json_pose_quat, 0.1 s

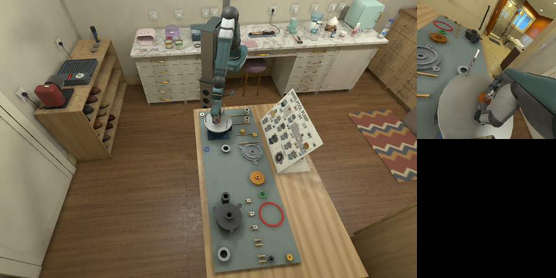R 172 -586 994, 17 -1 -98, -8 -100 0, 14, tips 18 26 107, 17 65 108, 7 45 63. Base. Camera 455 -1424 1921, -24 58 -78, 93 38 0
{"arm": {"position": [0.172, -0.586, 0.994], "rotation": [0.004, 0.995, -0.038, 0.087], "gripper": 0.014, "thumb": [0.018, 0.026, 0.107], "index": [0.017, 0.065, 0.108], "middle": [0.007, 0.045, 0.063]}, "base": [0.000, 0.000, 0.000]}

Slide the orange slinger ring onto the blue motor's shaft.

{"arm": {"position": [0.172, -0.586, 0.989], "gripper": 0.000, "thumb": [0.019, 0.038, 0.102], "index": [0.020, 0.053, 0.102], "middle": [0.007, 0.044, 0.063]}}
